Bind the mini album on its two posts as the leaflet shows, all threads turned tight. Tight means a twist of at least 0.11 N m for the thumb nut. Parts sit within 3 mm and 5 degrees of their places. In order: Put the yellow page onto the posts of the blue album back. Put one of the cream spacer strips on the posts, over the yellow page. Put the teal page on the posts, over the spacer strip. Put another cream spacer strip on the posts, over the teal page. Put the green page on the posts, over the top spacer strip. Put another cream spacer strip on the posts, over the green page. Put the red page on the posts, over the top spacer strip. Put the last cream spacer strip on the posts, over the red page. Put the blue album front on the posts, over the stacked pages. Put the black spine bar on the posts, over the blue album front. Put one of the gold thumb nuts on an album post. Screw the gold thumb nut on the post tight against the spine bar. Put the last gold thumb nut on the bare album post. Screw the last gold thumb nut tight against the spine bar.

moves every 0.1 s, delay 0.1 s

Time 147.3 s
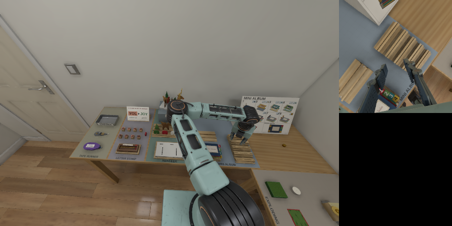C545 R621662354526596514574489434049e513587341

R555499500506505492500
R556500500507506493500
R554501499507505493500
R554502499507505492500
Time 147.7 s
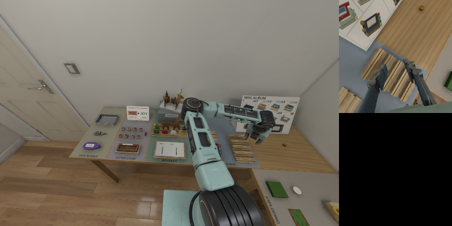C545 R645661354537591520568489427049e530588345

R554502499507505492500e535525499
R555502499507505492500e536528497
R555503499507505492500e536516496
R555502499508505492500e538512494
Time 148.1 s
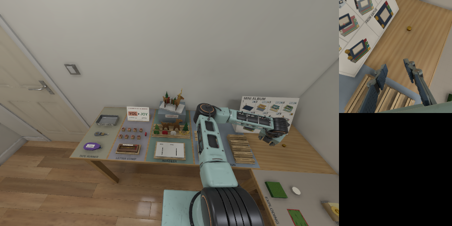C545 R669663354547584525561489421049e547596346

R555501499508504492500e538511492
R555503499508504493500e540510489
R552509501508504494500e538513487
R551515503507505494500e537515485
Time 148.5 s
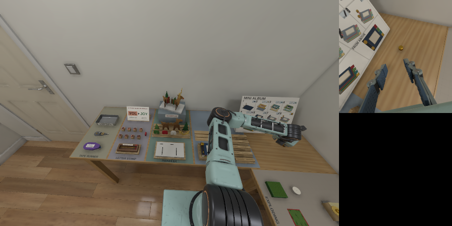C545 R693664354557576531555493416049e565599342

R542523507506505496500e533518484
R532529509506504498500
R520526509505503499500
R511519507503502500500
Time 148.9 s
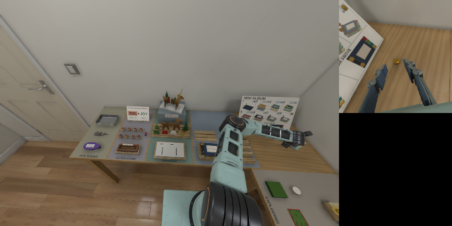C545 R710674356562571533549498413049e580605336

R504508505
R500503501501501500500
hold
hold
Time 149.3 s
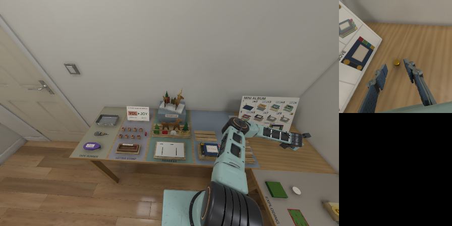C545 R712678358562571533547500412049e583607333

R503504502500499500487
R508509504
R514517505e519503488
R517520507e523503484
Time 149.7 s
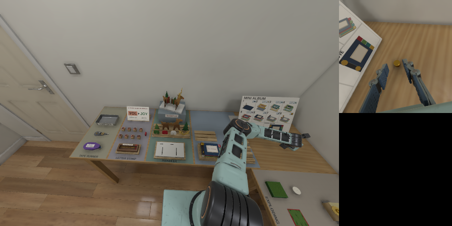C545 R715680359562571534548500412037e585608332

R515516507
R509510505
R504505503
hold
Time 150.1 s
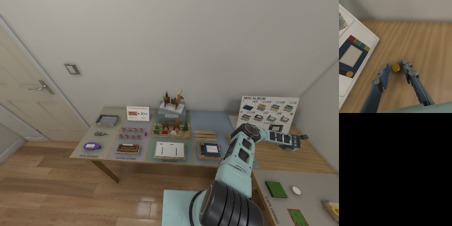C545 R720687361562571534548500412036e594610326

hold
R500500500500500500476
R500500500
hold
hold
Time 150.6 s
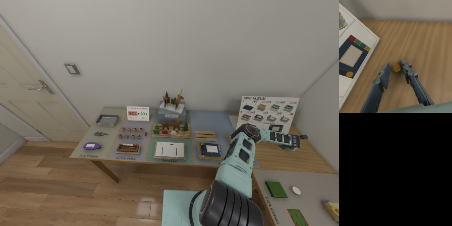C545 R720687362562571534548500412029e594610326

hold
hold
R500499500
R500495499
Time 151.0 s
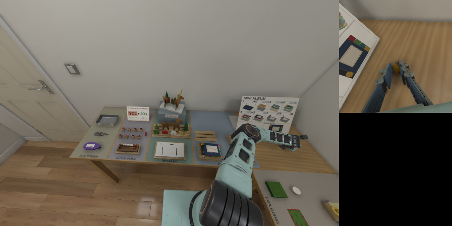C545 R720687362562571534548500412021e594610326

R498488499
R495476498
R490466496e485481516
R484459492e477477520
